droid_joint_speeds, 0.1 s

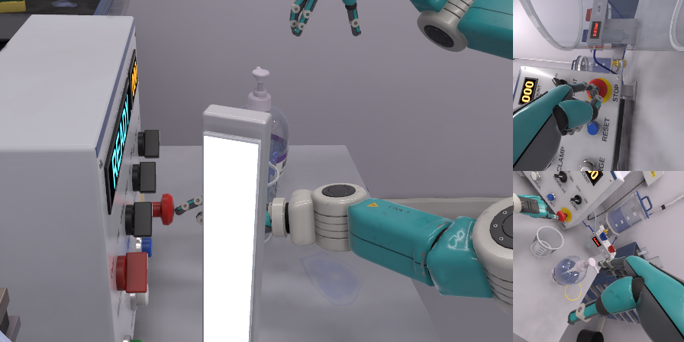R joints 67 68 -21 112 73 -103 29, 338 -269 244, 0 0 -100, 100 0 0, 63, tips 10 -8 81, 14 69 82, 3 70 83, -8 70 80, -19 69 68. L joints 66 -4 -87 52 -26 -43 69, 505 -78 55, 76 13 -64, -58 58 -57, 0, tips 22 -51 63, 19 -72 80, 3 -26 42, -7 -25 39, -14 -25 36. Torso joints 371. Camera 512 484 461, -11 -87 -49, -99 10 4

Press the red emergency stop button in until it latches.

[0.01, -0.02, -0.02, -0.03, -0.02, 0.00, -0.02, 0.00, 0.000, 0.000, 0.000, 0.000, 0.000, 0.000, 0.000, 0.000, 0.000, 0.000, 0.000, 0.000, 0.000, 0.000, 0.000, 0.06, -0.30, 0.02, -0.71, -0.17, 0.38, 0.24, 1.00, 0.000, 0.000, 0.000, 0.000, 0.000, 0.000, 0.000, 0.000, 0.000, 0.000, 0.000, 0.000, 0.000, 0.000, 0.000, 0.000]
